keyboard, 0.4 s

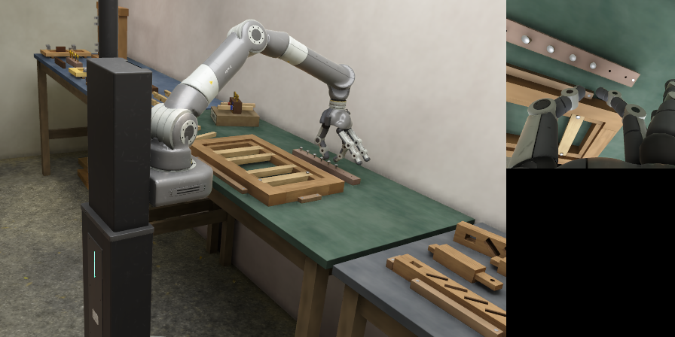R 340 600 1862, 2 100 -3, 79 -3 -61, 18, tips 0 -22 176, 30 124 157, 0 20 178, -30 124 157. Base. Camera 1584, 3 34 94, 100 -9 0

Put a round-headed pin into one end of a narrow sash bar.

> d25 f13 w25 i1 q5 j1
